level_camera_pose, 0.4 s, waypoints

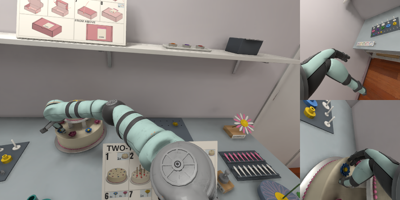R -438 505 521, 11 98 18, -84 0 54, 49, tips 12 10 104, 20 75 105, 6 69 105. L -484 107 -274, 0 100 0, 91 0 -41, 81, tips 13 10 103, 18 -89 104, 3 -90 105. Base. Head -66 27. Camera 613, 4 48 88, 100 -8 0
R390626380511598518416500554049t500500500i500500500m500500500 L379527182500600500591500459081t500500500i500500500m500500500 B500500500 E500500

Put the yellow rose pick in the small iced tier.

R400601370513598512430500572047i500495500 E501500
